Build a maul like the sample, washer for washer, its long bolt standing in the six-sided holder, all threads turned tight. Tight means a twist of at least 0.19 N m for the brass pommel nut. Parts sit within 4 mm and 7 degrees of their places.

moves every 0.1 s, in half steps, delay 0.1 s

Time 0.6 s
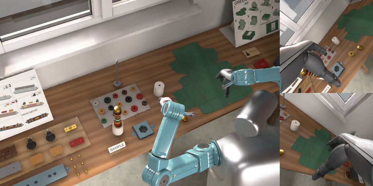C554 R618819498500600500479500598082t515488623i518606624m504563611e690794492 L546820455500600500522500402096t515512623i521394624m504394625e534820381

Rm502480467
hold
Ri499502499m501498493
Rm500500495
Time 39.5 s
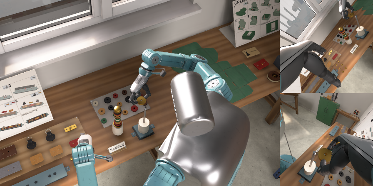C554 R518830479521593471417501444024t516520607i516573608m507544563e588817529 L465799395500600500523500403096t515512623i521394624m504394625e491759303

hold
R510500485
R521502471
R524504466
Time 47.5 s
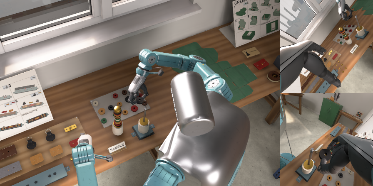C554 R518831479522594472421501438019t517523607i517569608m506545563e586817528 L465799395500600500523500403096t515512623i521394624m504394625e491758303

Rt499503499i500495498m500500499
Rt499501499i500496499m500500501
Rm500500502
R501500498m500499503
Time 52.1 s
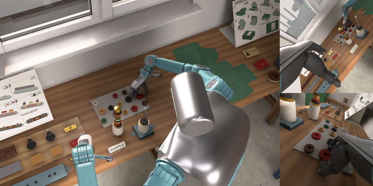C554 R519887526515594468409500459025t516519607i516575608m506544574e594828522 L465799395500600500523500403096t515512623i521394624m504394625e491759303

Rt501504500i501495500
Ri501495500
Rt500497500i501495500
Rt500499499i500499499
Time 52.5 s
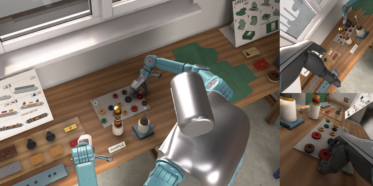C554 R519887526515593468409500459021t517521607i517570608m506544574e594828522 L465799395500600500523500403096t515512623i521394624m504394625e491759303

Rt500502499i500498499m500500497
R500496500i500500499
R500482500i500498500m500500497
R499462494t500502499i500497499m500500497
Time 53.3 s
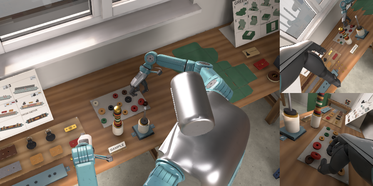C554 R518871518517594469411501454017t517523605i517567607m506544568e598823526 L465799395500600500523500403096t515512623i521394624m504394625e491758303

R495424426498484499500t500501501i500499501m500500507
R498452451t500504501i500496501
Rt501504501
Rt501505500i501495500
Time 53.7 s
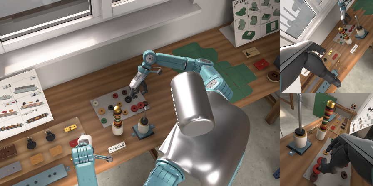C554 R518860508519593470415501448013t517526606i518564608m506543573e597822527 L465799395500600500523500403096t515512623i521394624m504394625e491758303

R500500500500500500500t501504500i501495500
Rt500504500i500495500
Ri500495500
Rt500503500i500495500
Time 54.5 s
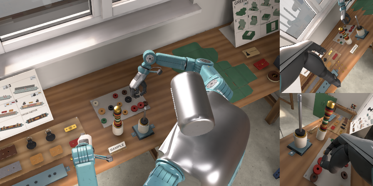C554 R518860508520593470415501448000t517536607i519552608m506544574e597822527 L465799395500600500523500403096t515512623i521394624m504394625e491758303

R500502500500502500500t500497500i499510500
R502504501501508498500t500490500i498516500
R503506502503516499500t499484500i498520500
R503510502506524499500t499485501i498517500
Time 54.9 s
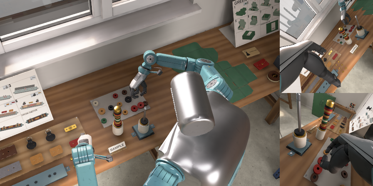C554 R518861508519593470413502451007t517531607i518563608m506544575e598822527 L465799395500600500523500403096t515512623i521394624m504394625e491758303

R505514503507532497500t499489501
R505516503507534497500t498494500
R505516503507536497500
R504516505508536498500
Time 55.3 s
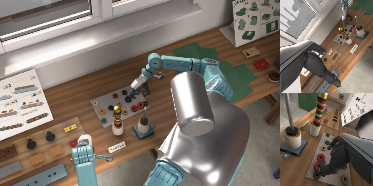C554 R519864508513595471403506476028t515518607i516576608m506544575e606821527 L465799395500600500523500403096t515512623i521394624m504394625e491758303

R505514503508536498500t501499499
R505514503507536497500
R505516503507536497500
R505516503507536497500
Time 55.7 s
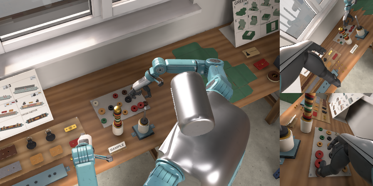C554 R520867509508596473400509502028t517517607i516576608m506544575e612820526 L465799395500600500523500403096t515512623i521394624m504394625e491758303

R504514500507534497500
R503514502507534497500
R503516502508536498500
R505516503508536498500
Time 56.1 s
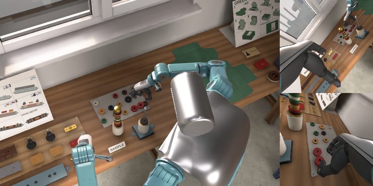C554 R520871510503597477404509528028t517517607i516576608m506544575e614822525 L465799395500600500523500403096t515512623i521394624m504394625e491758303

R506516502507536497500
R505516503507536497500
R503518502507536497500
R503524502507534497500
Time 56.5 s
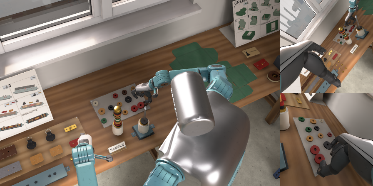C554 R521874511500598481414509550028t517517607i516576608m506544575e615826522 L465799395500600500523500403096t515512623i521394624m504394625e491758303

R504530500506526499500
R503532499504516498500
R502528501503508499500
hold
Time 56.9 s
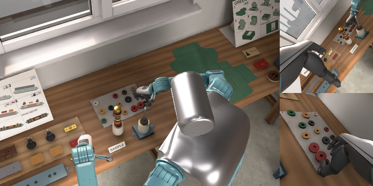C554 R522880511498599484423509564028t517517607i516576608m506544575e614832518 L465799395500600500523500403096t515512623i521394624m504394625e491758303

R500504500
hold
hold
R498510496
R494520494
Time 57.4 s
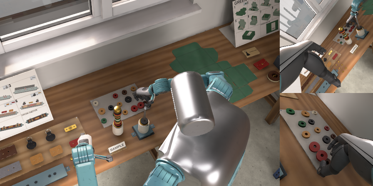C554 R521881511497599485424508564028t517517607i516576608m506544575e614833517 L465799395500600500523500403096t515512623i521394624m504394625e491758303

R496524495
R498520499
R500512500
hold
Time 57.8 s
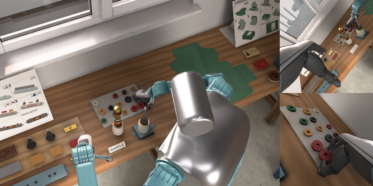C554 R521885510498599485424508564028t517517607i516576608m506544575e613834515 L465799395500600500523500403096t515512623i521394624m504394625e491758303

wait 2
R500500500t500505500i500495500
hold
Ri500495500
Ri501494500
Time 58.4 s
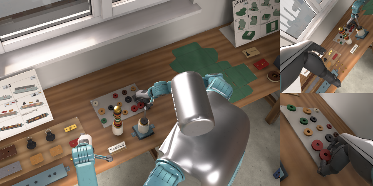C554 R521886510498599485424508564023t516521607i516572608m506544575e613835515 L465799395500600500523500403096t515512623i521394624m504394625e491758303

Rt500498500i500498499
Rt500500499i501497498m500500498
Rt500503499m500500497
Ri500497499
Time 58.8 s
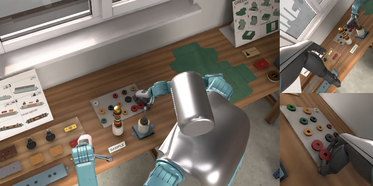C554 R521886510498599485424508564022t516520606i517570607m506544574e613835515 L465799395500600500523500403096t515512623i521394624m504394625e491758303

R500492500t500505499i500496499m500500497
R499476497m500500497
R499456494498492499500i501495499m500500497
R498440485497480501500t501504499m500500497
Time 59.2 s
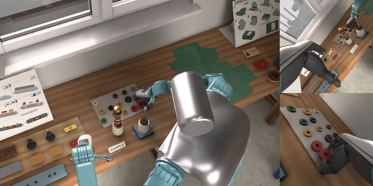C554 R521882510498599485423508564020t516522606i517570607m506544570e613833517 L465799395500600500523500403096t515512623i521394624m504394625e491758303

R497436479494472501500i501494499m500500497e500464531
R496444476493468503500i501494498m500500497
R496452473492466502500t500505498i501493498m500500497
R496456473491464504500m500500497
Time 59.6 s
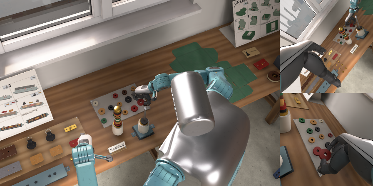C554 R520870505500598481412509546020t517522607i517570608m506544566e613826522 L465799395500600500523500403096t515512623i521394624m504394625e491758303

R494456475492464505500
R496456473493464503500m500501498
R496456473493466503500
R496458473492466502500
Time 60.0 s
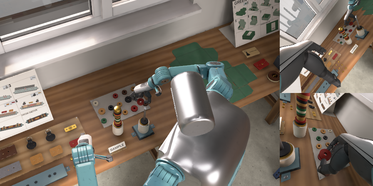C554 R519861499504597476403509521021t517522607i517570608m506544563e611822526 L465799395500600500523500403096t515512623i521394624m504394625e491758303

R496458476492464502500
R496458476492464502500
R494458475493466503500
R496458473493466503500
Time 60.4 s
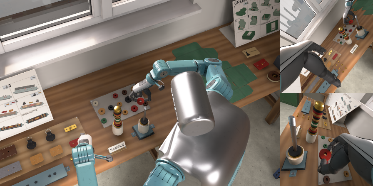C554 R519852494508596473400507495021t517522607i517570608m506545563e606819528 L465799395500600500523500403096t515512623i521394624m504394625e491758303

R496458473493464503500
R496456473492464502500
R494456472492464502500
R496456473493466503500
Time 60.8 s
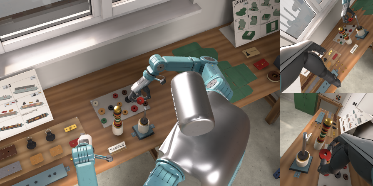C554 R518842488514595471405504469021t517522607i517570608m506545563e598819528 L465799395500600500523500403096t515512623i521394624m504394625e491758303

R497456472493468503500
R499454468493468503500
R503460469494474501500
R508470472497486501500
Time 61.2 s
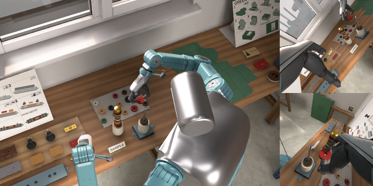C554 R518833482519594470415500447021t517522607i517570608m506545563e590818528 L465799395500600500523500403096t515512623i521394624m504394625e491758303

R509480482
R505492492
R501498498498500499500
hold
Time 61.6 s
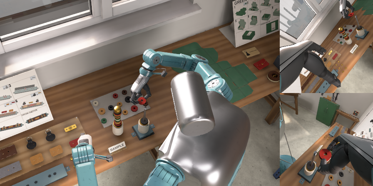C554 R519829479520594471417500444021t517522607i517570608m506545563e589817528 L465799395500600500523500403096t515512623i521394624m504394625e491758303

hold
R509502486
R519504474
R522506469
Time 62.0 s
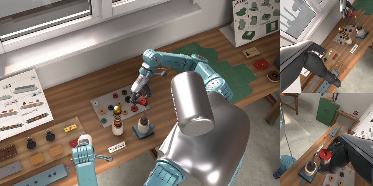C554 R520830477520593470417500444021t517522607i517570608m506545563e590818528 L465799395500600500523500403096t515512623i521394624m504394625e491758303

R520508472
R511514483
R503520495
R500534500
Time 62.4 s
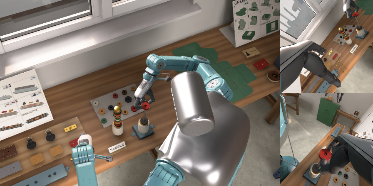C554 R524832472520593470417500444021t517522607i517570608m506545563e592819528 L465799395500600500523500403096t515512623i521394624m504394625e491758303

R500552500
R500574500
R500588500
R500590500
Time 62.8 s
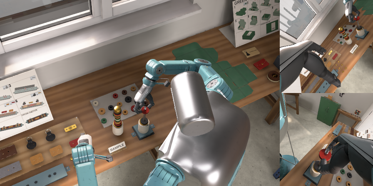C554 R524844472520593470417500444021t517522607i517570608m506545563e597824525 L465799395500600500523500403096t515512623i521394624m504394625e491758303

R500584500
R500564500
R500542500
R500520500
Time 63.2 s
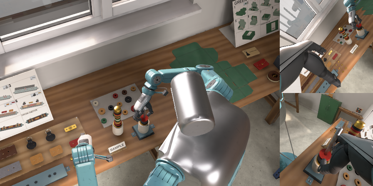C554 R524860472520593470417500444021t517522607i517570608m506545563e600829522 L465799395500600500523500403096t515512623i521394624m504394625e491758303

hold
hold
hold
Rt500503499i501496499
R497498505t499500500i500499500
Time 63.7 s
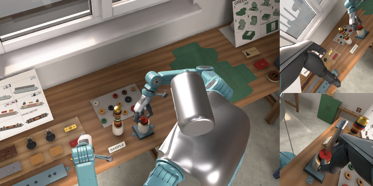C554 R524862472520593470417500444021t517522607i517570608m506545563e600829522 L465799395500600500523500403096t515512623i521394624m504394625e491758303

R489498514t500499500i500501500
R480498528t500498500i500502500
R467502545500496500500t500496500i499505500m500500502
R454508558500490500500t499496500i499506499m500499505
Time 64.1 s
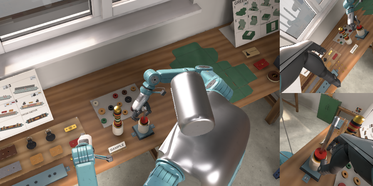C554 R520862478521593470418500443024t517520607i517572608m506545563e597828522 L466799395500600500523500403096t515512623i521394624m504394625e491758303

R445524560500480500500m500498507
R442540558502472501500m500499508
R440548554502468501500t500499500
R441552552502466501500m500500504
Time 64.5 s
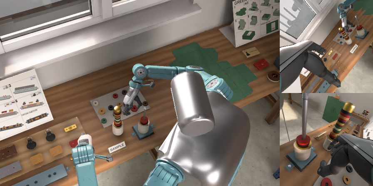C554 R508869490525593474429500429028t516517607i516577607m506543572e581828520 L465799395500600500523500403096t515512623i521394624m504394625e491758303

R446556548502468501500
R455560540502474501500
R476556523503484499500
R495552508
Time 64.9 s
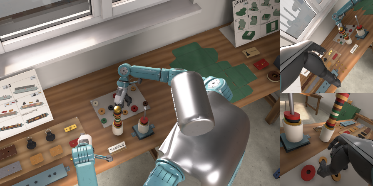C554 R499880498530593479444499417028t516517607i516577607m506543574e562825512 L465799395500600500523500403096t515512623i521394624m504394625e491758303

R502540504
R502528501
R500514500
hold
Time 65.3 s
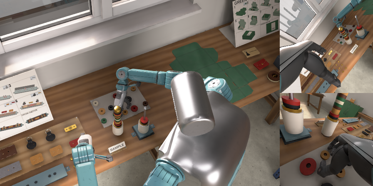C554 R499887499530593480444500417028t516517607i516577607m506543574e560826510 L465799395500600500523500403096t515512623i521394624m504394625e491758303

hold
hold
Rt501505500i501495500
hold
hold
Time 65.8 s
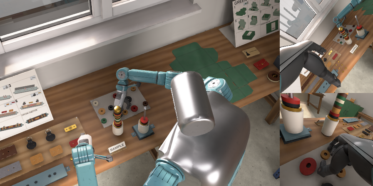C554 R499887499530593480444500417024t517520607i517574607m506543574e561826510 L465799395500600500523500403096t515512623i521394624m504394625e491758303

Rt500503500i500495500
Ri500495500
hold
Rt500502499i500495500
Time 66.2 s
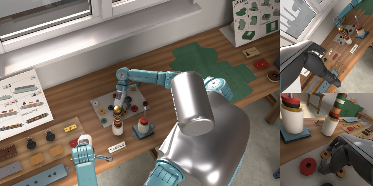C554 R499887499530593480444500417018t517523607i517569607m506543574e561826510 L465799395500600500523500403096t515512623i521394624m504394625e491758303

Rt501503500i501495501
Rt501503500i501495500
Rt500501500i500499500
Ri500499498
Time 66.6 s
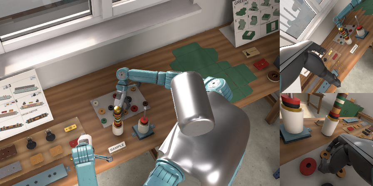C554 R499887499530593480444500417014t517525607i518565608m506543574e561826510 L465799395500600500523500403096t515512623i521394624m504394625e491758303

Rt500503499i501497498m500500497
Rt500505498i501495497
Ri501495498m500500497
R500492500t500505498i500493498m500500497
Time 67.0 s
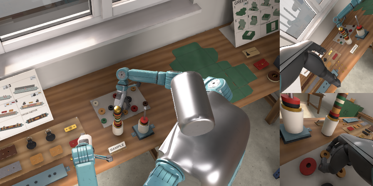C554 R499887499530593480444500417013t517526606i518565607m506543571e561826510 L465799395500600500523500403096t515512623i521394624m504394625e491758303

R501474498i501493498m500500497
R506448494499504502500m500500497
R517422485500508500500m500500497
R528408475498512499500e563494542
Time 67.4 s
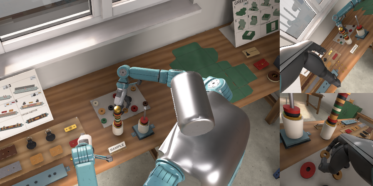C554 R500879498529594480443500418013t517527607i518565608m507543568e563826513 L465799395500600500523500403096t515512623i521394624m504394625e491758303

R535402468498516499500m500500497
R539402465498518499500
R538402463498520499500
R538402463498520499500m500501498
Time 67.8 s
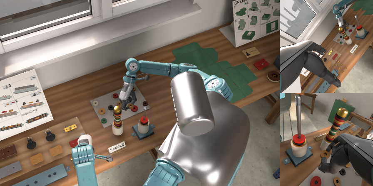C554 R507858491527594477433500425013t517527607i518565608m507543565e577824521 L465799395500600500523500403096t515512623i521394624m504394625e491759303

R539402461498518499500
R538406463497516501500
R537412464497516501500
R533430467498512499500
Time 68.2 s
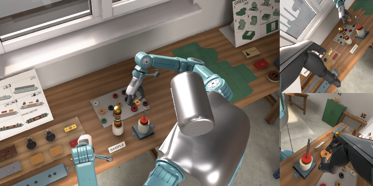C554 R516836482522594473423500436013t517527607i518565608m507544563e586819527 L465799395500600500523500403096t515512623i521394624m504394625e491759303

R525454471
R515476481498502499500
hold
hold
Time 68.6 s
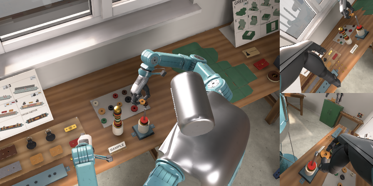C554 R520829478522593472421500439013t517527607i518565608m507544563e587817528 L465799395500600500523500403096t515512623i521394624m504394625e491758303

R500500500
hold
R504502493
R512502481
R519504474
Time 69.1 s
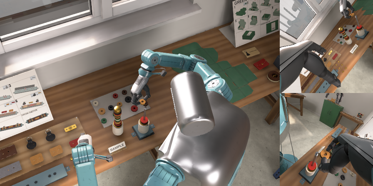C554 R520830477522593471421500438013t517527607i518565608m507544563e588817528 L465799395500600500523500403096t515512623i521394624m504394625e491758303

R519508474
R513512483
R505516492
R501526498
